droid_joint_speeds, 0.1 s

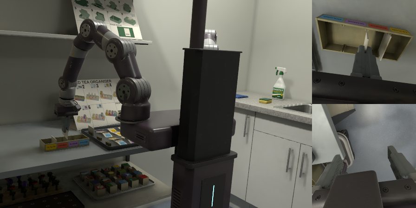R joints 41 23 27 104 0 26 -41, 329 -424 86, 0 0 -100, 0 -100 0, 94. L joints 20 26 26 100 8 21 -26, 444 313 86, 14 0 -99, 0 100 0, 2. Torso joints 693. Base. Camera -887 774 475, 79 -58 -18, -58 -81 5

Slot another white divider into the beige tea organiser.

[0.00, 0.00, 0.00, 0.00, 0.00, 0.00, 0.00, 0.00, -0.01, 0.10, -0.02, -0.08, -0.04, 0.09, 0.05, 1.00, 0.000, 0.000, 0.000, 0.00]
